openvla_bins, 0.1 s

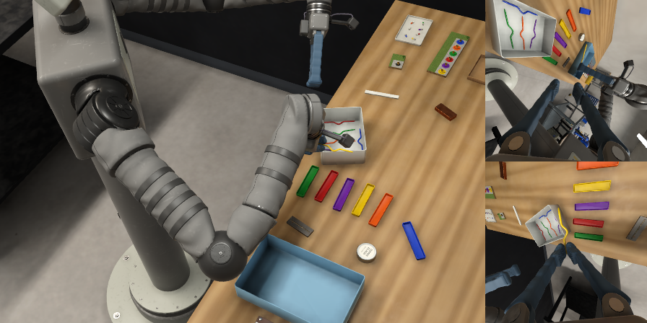R 188 -45 1470, 26 21 94, -27 95 -14, 2. L 184 -209 1531, -7 100 -2, -3 -2 -100, 30. Camera 1307, -11 -62 -78

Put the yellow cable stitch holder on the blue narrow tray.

140 136 124 128 133 139 0 125 117 133 128 128 128 62
